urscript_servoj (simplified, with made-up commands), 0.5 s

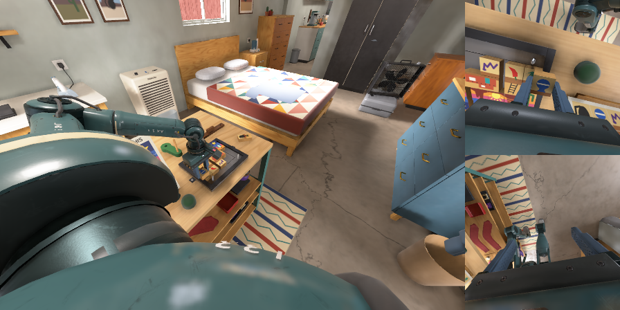R joints 113 58 -94 123 -71 97 -114, 357 -216 319, 0 0 -100, 0 -100 0, 110. L joints 36 86 -59 114 -103 70 -60, 334 415 74, 0 -1 -100, -100 0 0, 39. Torso joints 420. Base. Head 39 44. Camera 93 52 572, 56 46 -69, 64 -77 0
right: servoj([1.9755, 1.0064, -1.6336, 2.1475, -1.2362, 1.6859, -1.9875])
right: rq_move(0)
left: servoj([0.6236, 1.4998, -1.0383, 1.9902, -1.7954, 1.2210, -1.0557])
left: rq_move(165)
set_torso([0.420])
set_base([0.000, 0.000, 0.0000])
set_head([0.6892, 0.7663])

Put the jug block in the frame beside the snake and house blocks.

right: servoj([1.9769, 1.0077, -1.6325, 2.1512, -1.2351, 1.6863, -1.9850])
left: servoj([0.6228, 1.5036, -1.0389, 1.9938, -1.7952, 1.2178, -1.0548])
left: rq_move(189)
set_base([0.124, 0.000, -0.0052])
